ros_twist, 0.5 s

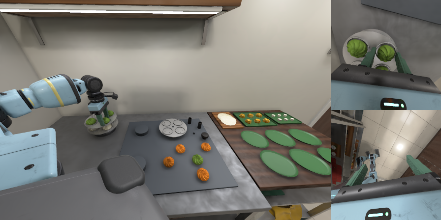R 314 -386 1153, 0 0 -100, 0 -100 0, 110. L 252 665 944, 0 0 -100, -61 -79 0, 54. Base. Head 49 32. Camera 180 67 1314, 56 64 -52, 75 -66 0

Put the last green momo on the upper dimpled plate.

right_twist: {linear: {x: 0.000, y: 0.000, z: 0.000}, angular: {x: 0.00, y: 0.00, z: 0.00}}
right_gripper: {position: 0.110}
left_twist: {linear: {x: 0.025, y: -0.050, z: 0.047}, angular: {x: 0.00, y: 0.00, z: 0.10}}
left_gripper: {position: 0.054}
cmd_vel: {linear: {x: 0.000, y: 0.000}, angular: {z: 0.000}}
head: {pan: 0.00, tilt: 0.00}
